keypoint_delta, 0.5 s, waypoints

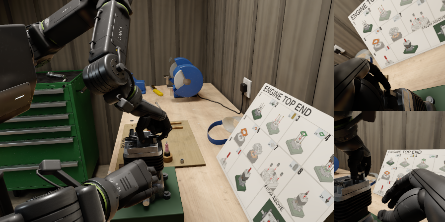R -74 287 399, -4 62 78, 87 -36 34, 11, tips 13 27 105, 18 51 105, 3 51 105, -10 52 102, -23 53 92. L -39 276 522, -1 100 -1, -86 -1 -51, 7, tips 14 -25 90, 15 -53 92, 6 -36 62, -8 -34 55, -18 -33 50. Base. Camera 462, -1 35 94, 100 4 0

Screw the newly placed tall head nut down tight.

R500500501501500499501500499i500501500m500500500r500500500l500500500 L498499500507500500495499501t500499500i501499500m500500500r500500499l500500500 B500500500
